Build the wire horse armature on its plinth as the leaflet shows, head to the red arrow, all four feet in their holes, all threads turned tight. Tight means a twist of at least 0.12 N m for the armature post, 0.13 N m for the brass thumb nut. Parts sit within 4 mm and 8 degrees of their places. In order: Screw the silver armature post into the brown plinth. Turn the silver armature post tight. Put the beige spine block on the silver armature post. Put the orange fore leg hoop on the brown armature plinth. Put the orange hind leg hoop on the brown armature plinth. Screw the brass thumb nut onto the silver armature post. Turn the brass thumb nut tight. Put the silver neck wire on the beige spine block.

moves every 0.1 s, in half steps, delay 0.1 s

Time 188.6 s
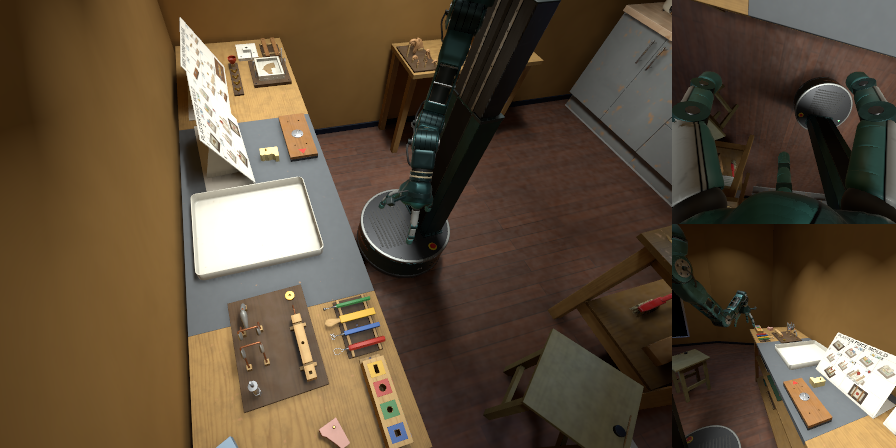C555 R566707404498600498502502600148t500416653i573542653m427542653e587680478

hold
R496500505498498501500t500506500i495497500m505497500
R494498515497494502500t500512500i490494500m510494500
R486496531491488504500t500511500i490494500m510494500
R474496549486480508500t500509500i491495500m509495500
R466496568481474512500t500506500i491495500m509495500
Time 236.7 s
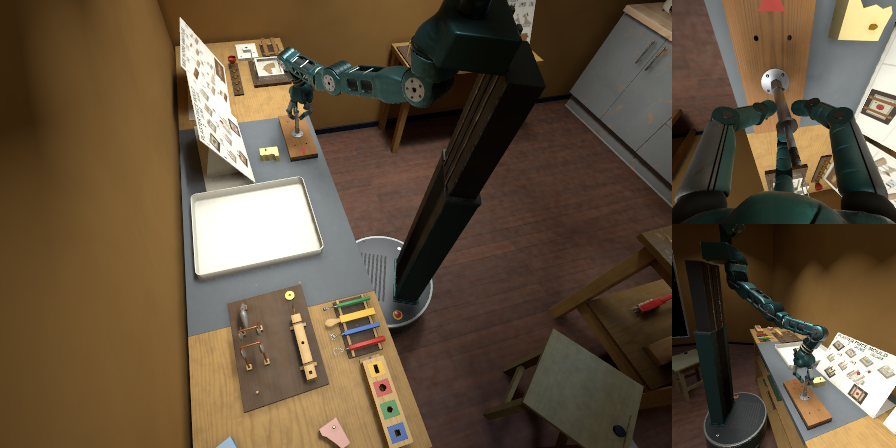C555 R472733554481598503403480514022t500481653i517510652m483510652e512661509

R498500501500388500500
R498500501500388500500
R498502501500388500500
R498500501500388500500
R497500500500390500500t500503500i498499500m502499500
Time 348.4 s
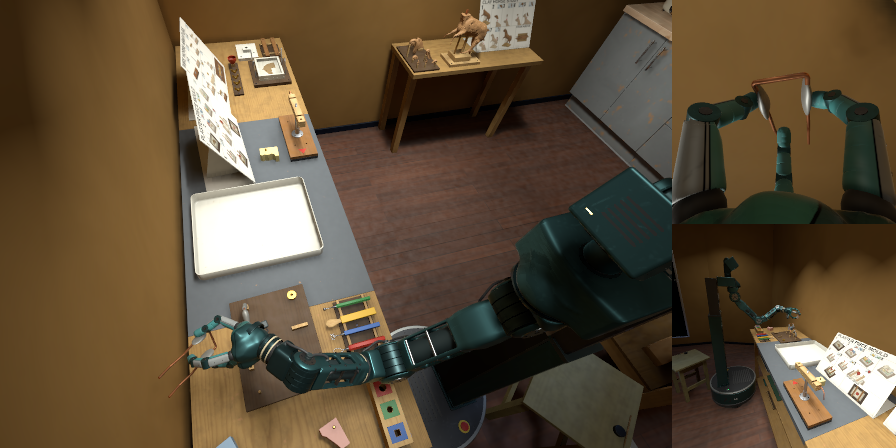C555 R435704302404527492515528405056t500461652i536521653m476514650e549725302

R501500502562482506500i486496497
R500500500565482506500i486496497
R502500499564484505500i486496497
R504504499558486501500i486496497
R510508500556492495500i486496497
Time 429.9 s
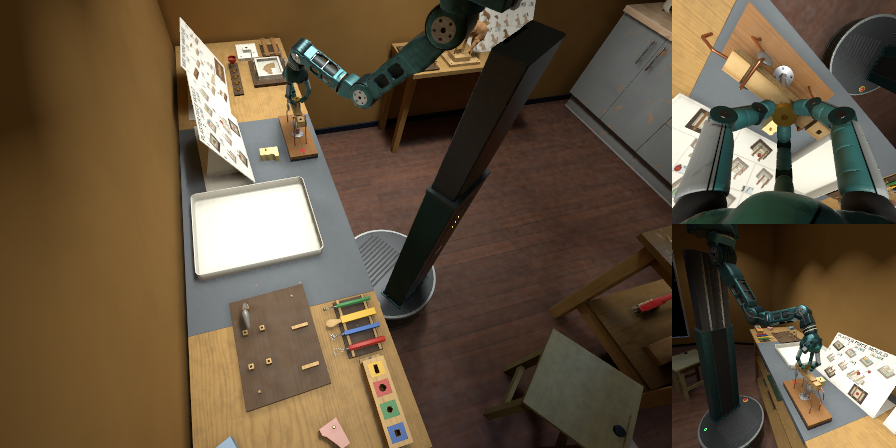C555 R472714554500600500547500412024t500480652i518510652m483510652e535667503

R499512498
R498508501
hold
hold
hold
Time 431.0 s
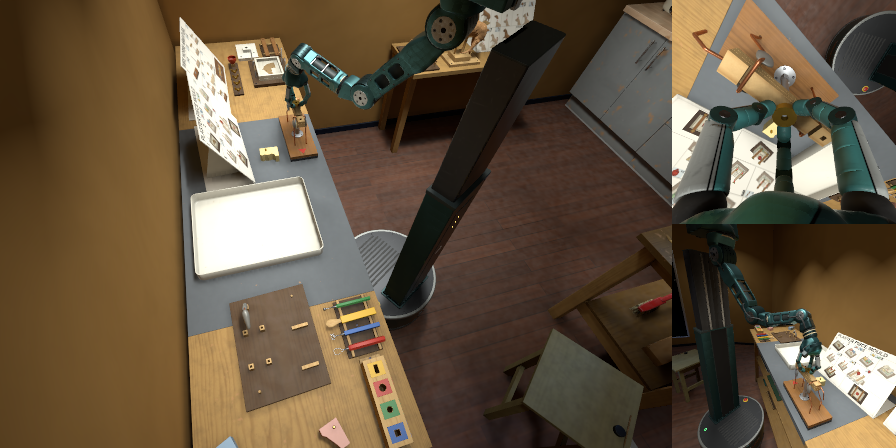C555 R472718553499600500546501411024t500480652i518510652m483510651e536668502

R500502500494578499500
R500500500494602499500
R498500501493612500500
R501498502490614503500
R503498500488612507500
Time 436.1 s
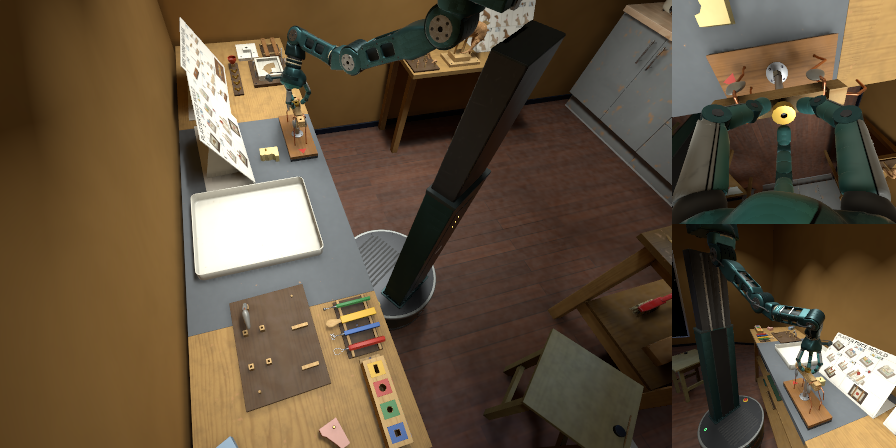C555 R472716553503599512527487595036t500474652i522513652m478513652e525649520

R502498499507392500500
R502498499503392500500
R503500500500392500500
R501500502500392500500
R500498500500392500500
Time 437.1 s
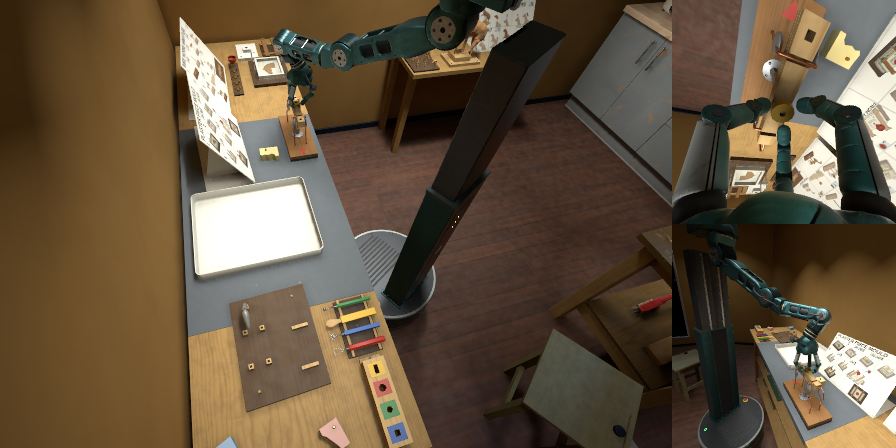C555 R472716554484599497404484478036t500474652i522513652m478513652e517643516

R499502498507392490500
R498502497510392490500
R499502498512392493500
R500502497512392496500
R500502497510392497500t500502500i498499500m501499500
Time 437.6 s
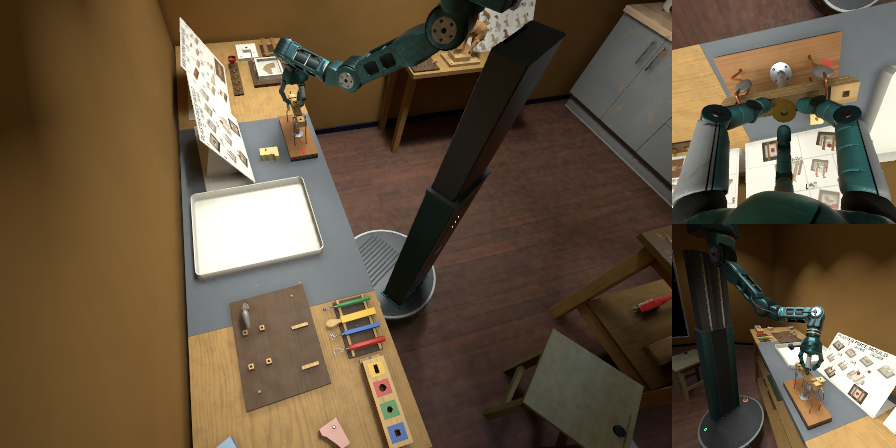C555 R471716553498600496469495405036t500474652i522513652m478513652e523656507

R502502499507392500500t500504500i496498500m503498500
R503502500504396502500
R501502502501416502500t500504500i496498500
R501500502501440502500t500504500i496498500m503498500
R500500500500468500500t500504501i500500499m503498501
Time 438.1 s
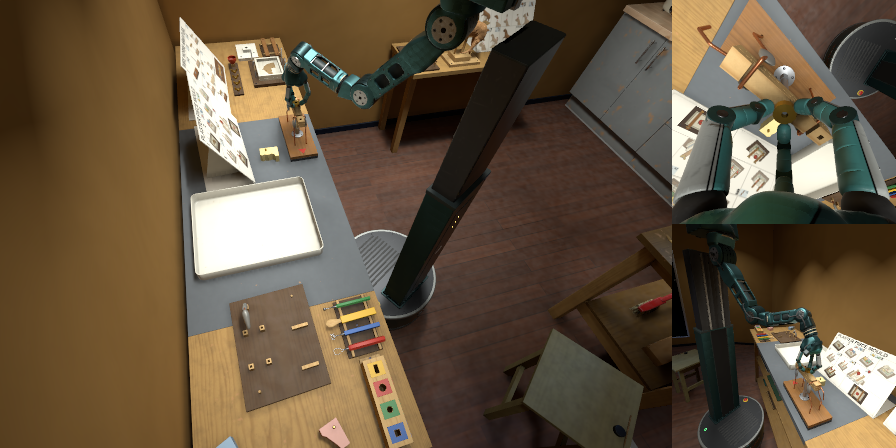C555 R472717553500600500551500414029t500478652i520511652m480511652e535667503

R500502500498494501500t500502501i501500500
R500502500498522501500t500502499i496498498m502499499
R500502500500548500500t500504497i490494496m506497496
R500500500499576498500t500505497i489494496m507496496
R500500500496596498500i491495497m506497497
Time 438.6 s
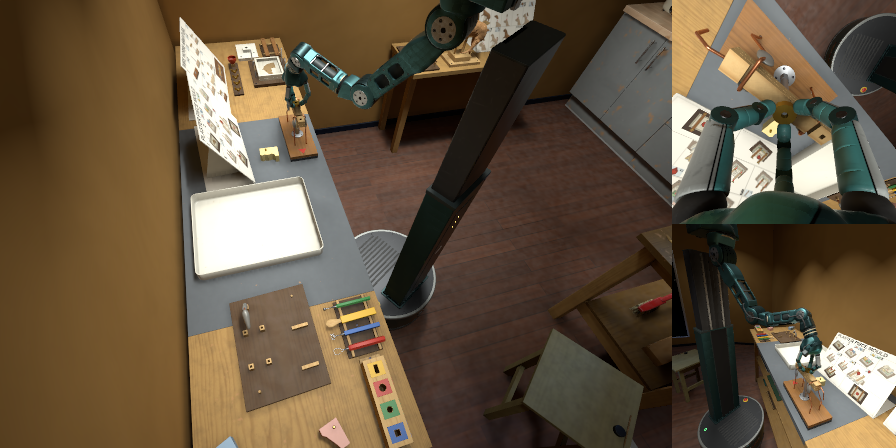C555 R472717553500600500542500409025t500480652i518511652m482510652e535667502

R500498500494606499500t500506498m506497497
R500498500493608500500t500507497i491495496m507496496
R500498500490608503500t500508497i490494495m509495496
R500498500489608506500i489493495
R502498499490608507500
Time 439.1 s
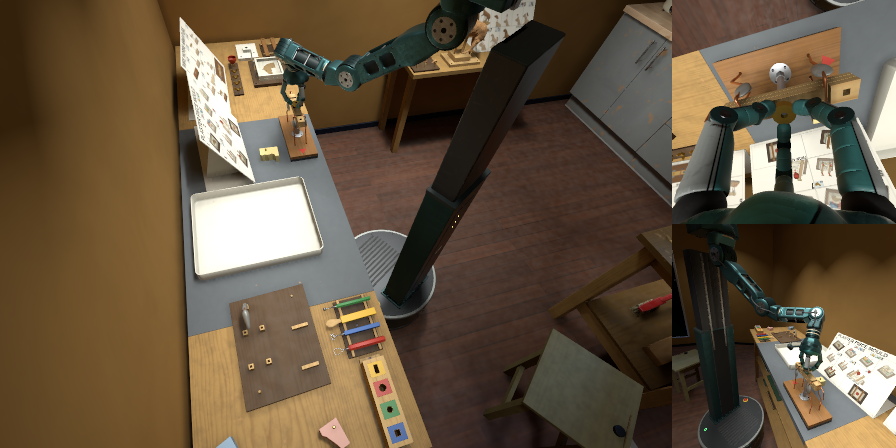C555 R472717554497600494454493412024t500480652i518510652m482510652e523655508

R502498499493610510500
R500498497494608509500
R500498497498608507500
R499498496498608504500
R498498497500608503500
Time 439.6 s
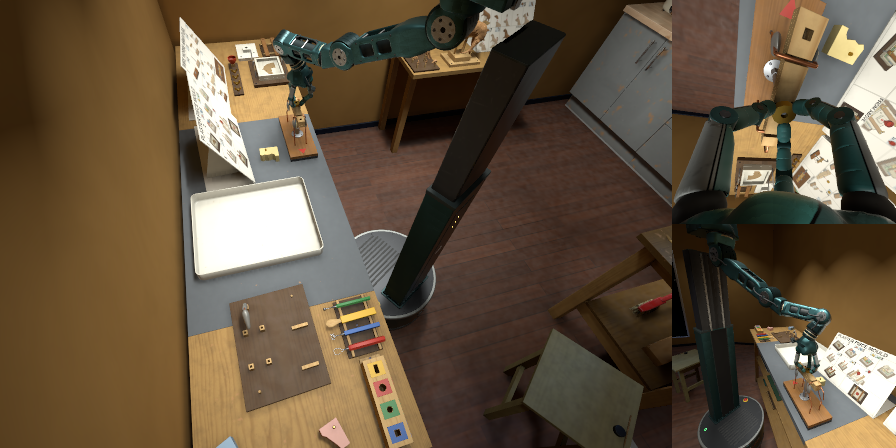C555 R472717554484599502401484505024t500480652i518510653m482510652e517642516

R498498497498606501500
R496498498498608501500
R496498498500608500500
R496498498501608502500
R494498499497608502500
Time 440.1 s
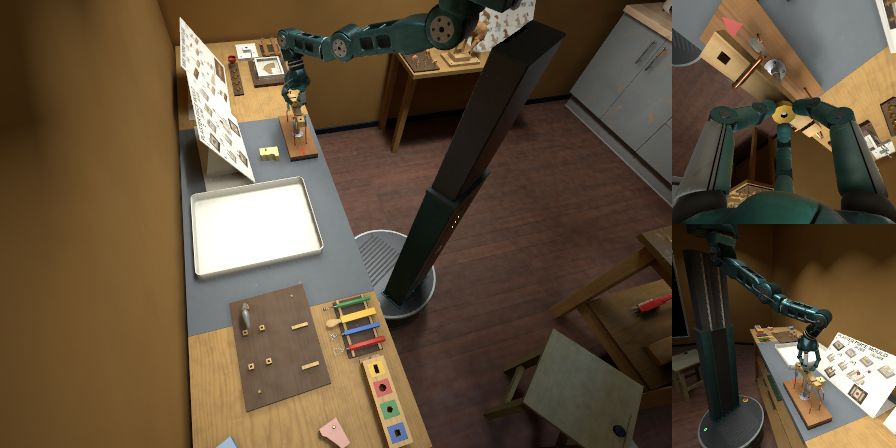C555 R472717553493599515453483587024t500480652i518510653m482510652e517638521

R496500501494610502500
R496500501492608503500
R497500502491608504500
R497500502489608508500
R500502503490608510500
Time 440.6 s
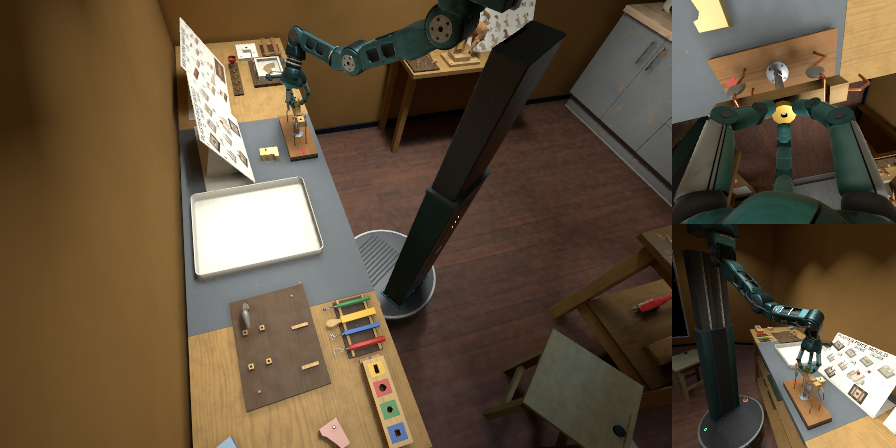C555 R472717553505599509552490585024t500480652i517510653m482510652e526649520

R500502503493608510500
R500502500494608509500
R500504500498606507500
R500504500501604504500
R499502498502584503500
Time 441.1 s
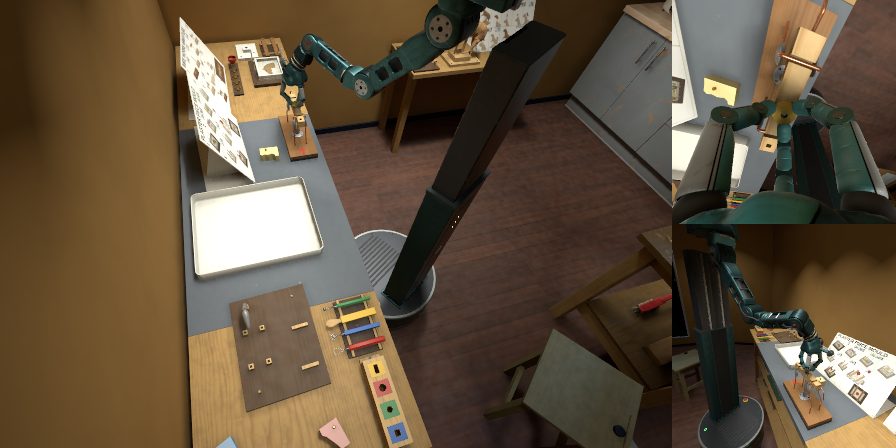C555 R472717553501600499600499499024t500480652i517510653m482510652e538665511

R497502500501560502500t500506497i493495496m507495496
R497502500502534499500t500502499i497498499m502498499
R500502500t500499500i499500500m499500500
R500502500t500498500i501500500m499501500
Rt500497500i501501500m498501500
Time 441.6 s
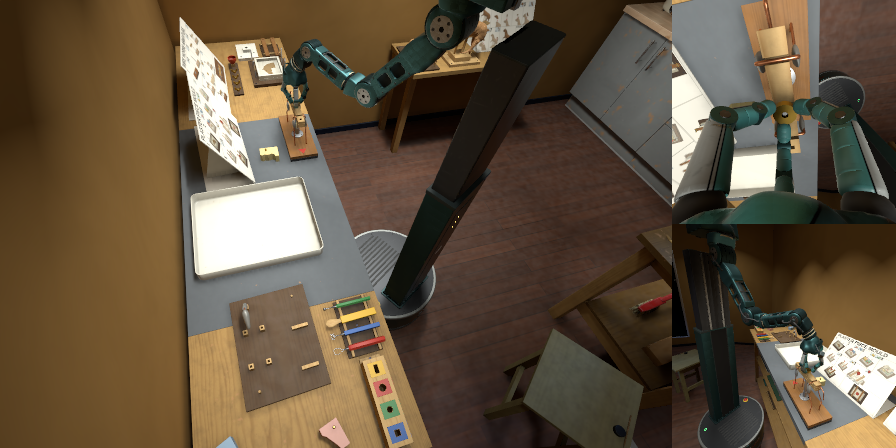C555 R472717553500600500592501461026t500479652i519511653m481511652e539668506

Rt500497500i502501499m498501500
Rt500496500i503502499m497502500
Rm498501500
hold
Rt500499500
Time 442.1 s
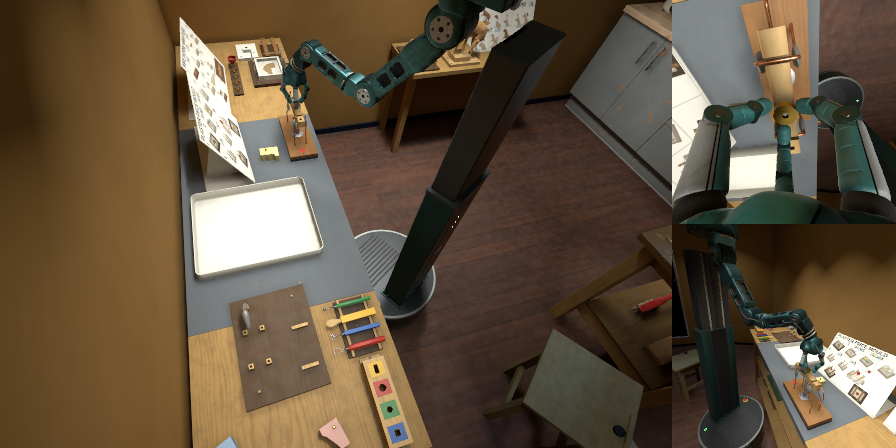C555 R472717553500600501592500462034t500474652i522513652m478513652e539668506

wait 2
R500500500500478500500
R500500500500450500500m499500500
R501500502499424498500
R501500502499402496500
R498498501501394494500
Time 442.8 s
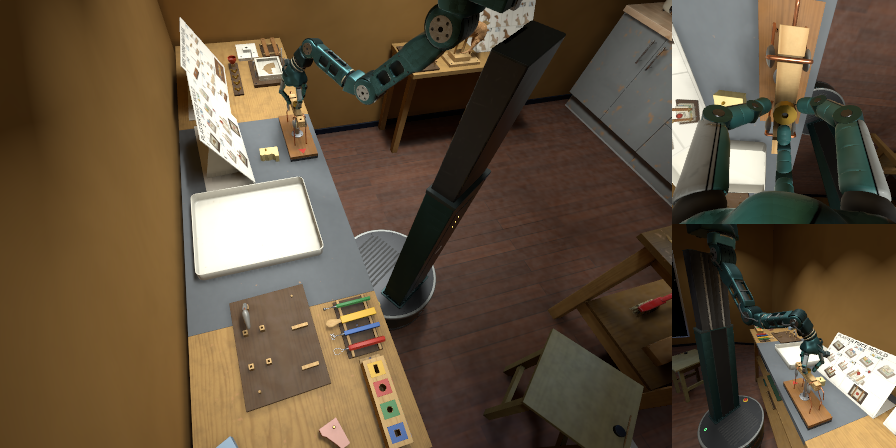C555 R472717553501600501600499495035t500474652i523513652m478513652e539666509

R498496501502392493500
R497496500506392491500
R499496498508392491500
R500498497510392493500
R500498497509392496500
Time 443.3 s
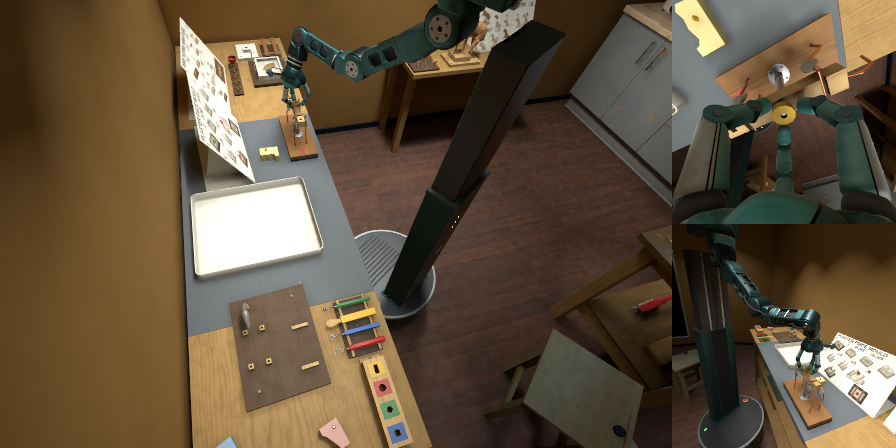C555 R472717553505600508555490583035t500474652i523513652m477513652e528652519

R502498499509392498500
R502498499507394500500
R502500499503394500500
R501500502500392500500
R501498502502392499500
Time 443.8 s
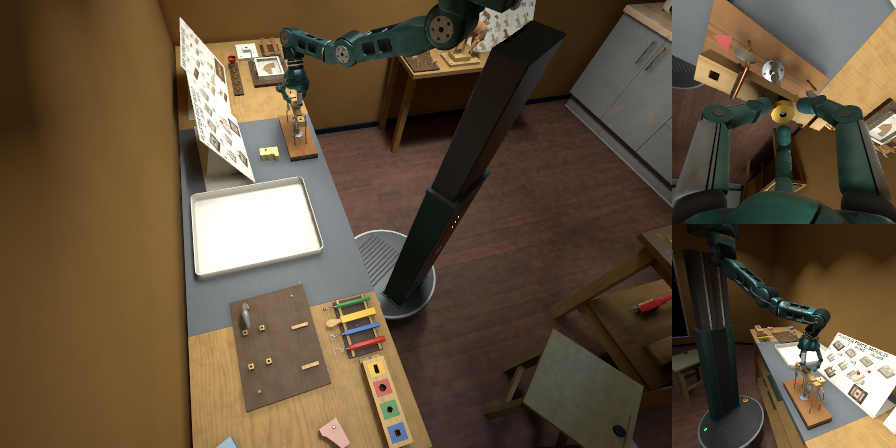C555 R472717553492599515458483589036t500474652i523513652m477513652e519641521

R500498500502392499500
R500500500499392498500
R500500500499390498500
R500500500500392497500
R500500500504392495500
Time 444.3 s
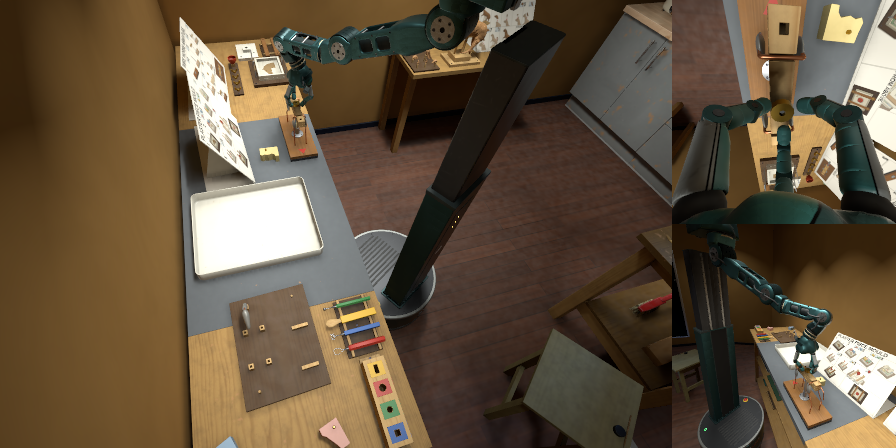C555 R472716554483599501402483509036t500474652i523513652m477513652e517640518

R497500500504392492500
R497502500507392490500
R497502500510392493500
R499502498511394494500
R500502497512392496500
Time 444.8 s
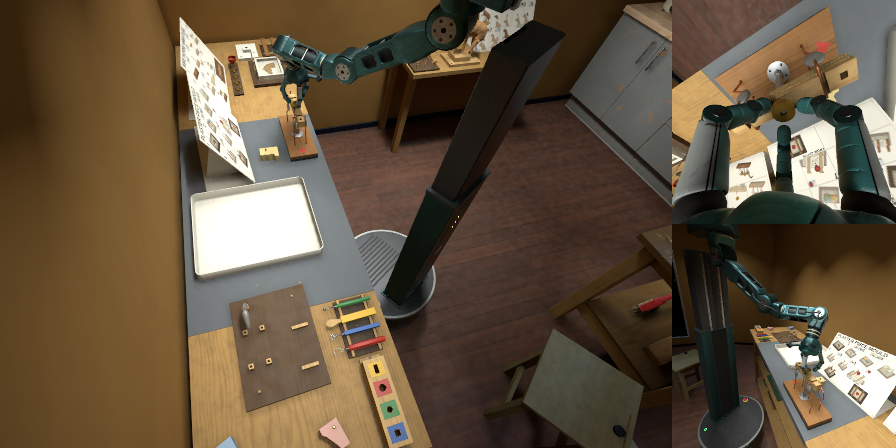C555 R471716554495600493442491419036t500474652i523513652m477513652e521652509

R502502496510392497500t500502500i498499500m501499500
R503502498507392500500t500504500i496498500m503498500
R501502502504398502500t500504500
R501502502504416502500t500504500i496498500m503498500
R501500502501438502500t500504500i496498500m503498500
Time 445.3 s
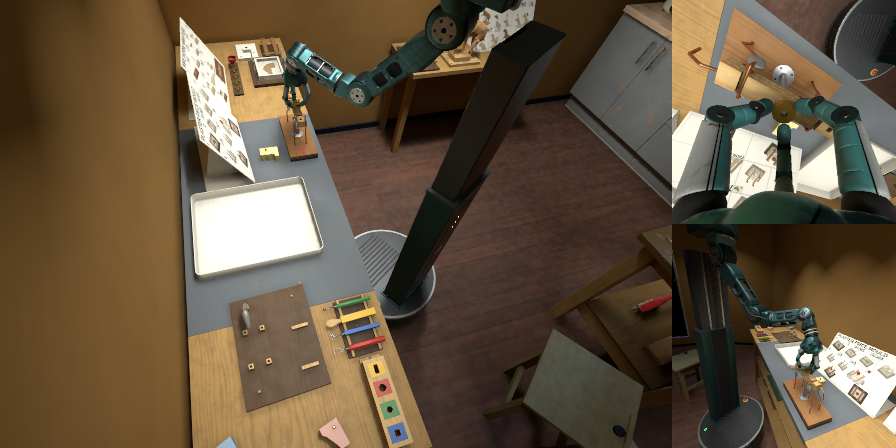C555 R472717553500600499539499408030t500477652i520511652m479512652e534666503

R500500500500466500500t500504500i501500500m503498500
R500502500500494500500t500499500m503498500
R500502500498522501500t500502499i496497498m502499499
R500502500498548501500t500505498i490494496m506497497
R500500500499576498500i492495497
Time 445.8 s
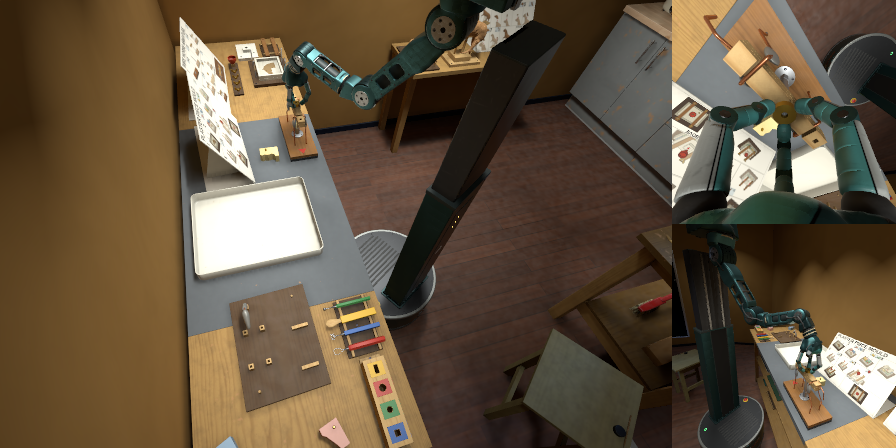C555 R472717553500600501561500421027t500479653i520512653m482511653e537668503

R500500500496598498500t500506497m506496497
R498500501494606499500t500507497i493496497m507496497
R498498501493608500500t500508497i491495496m508495496
R500498500490610503500t500508497i490494496m509494496
R500498500489608506500t500509496i490494495m509494495
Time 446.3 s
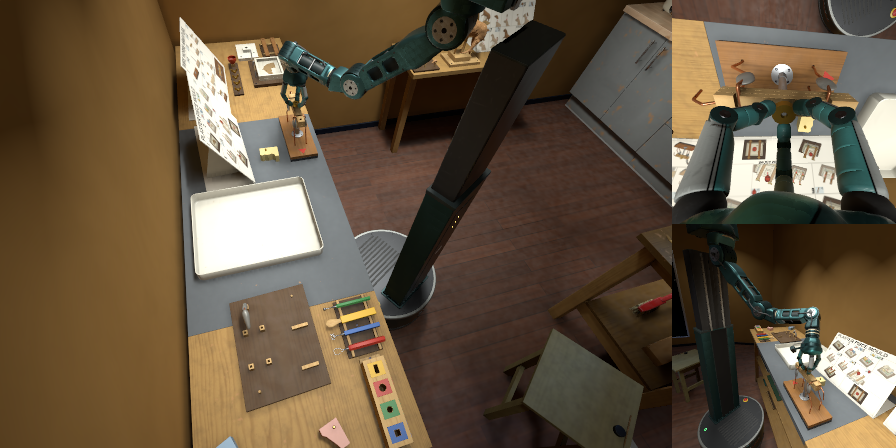C555 R472717553498600496473496404024t500480652i518510652m482510652e525659506

R502498499490608507500m509494495
R502498499492608509500t500508497i490494495m509494495
R500498497494608509500
R500496497498608507500
R499498496498608504500
